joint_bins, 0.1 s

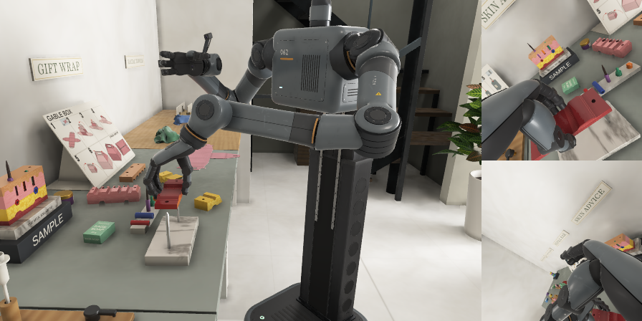R joints -10 45 11 140 -116 29 -90, 461 -113 454, 35 93 9, 94 -35 -6, 96, tips 17 -13 122, 29 106 123, 6 107 125, -18 107 121. L joints 41 42 -52 105 43 -61 27, 597 47 149, -1 -1 -100, -81 59 0, 45, tips 16 -14 124, 26 -75 125, 6 -76 125, -15 -76 121. Torso joints 771. Base. Camera 924 773 471, -57 -77 -30, -80 59 1

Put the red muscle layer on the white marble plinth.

128 128 128 128 128 128 128 255 128 128 128 128 128 128 128 128 128 128 128 128 127 127 127 127 127 129 128 80 128 128 128 128 128 128 128 128 128 128 128 128 128 128 128 128
